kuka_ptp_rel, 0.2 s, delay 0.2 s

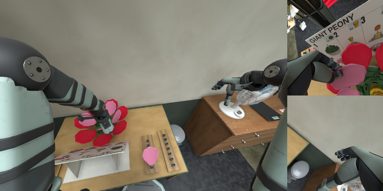R joints 160 -16 -55 114 -55 -20 -4, 455 -332 520, 0 0 -100, 100 0 0, 81, tips 13 -10 103, 18 89 104, 3 90 105, -11 90 102. L joints 146 0 -3 125 -6 -25 -141, 394 234 285, 41 33 -85, 66 54 53, 0, tips 13 -32 104, 20 -42 105, 5 -43 104, -9 -36 46. Torso joints 840. Base. Camera 136 3 826, 71 2 -71, 3 -100 0

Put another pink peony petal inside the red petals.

R: PTP_REL {A1 -0.12, A2 0.05, A3 0.08, A4 -0.17, A5 0.04, A6 0.02, A7 0.11}
L: PTP_REL {A1 -0.12, A2 0.01, A3 0.01, A4 -0.19, A5 0.01, A6 -0.11, A7 0.01}
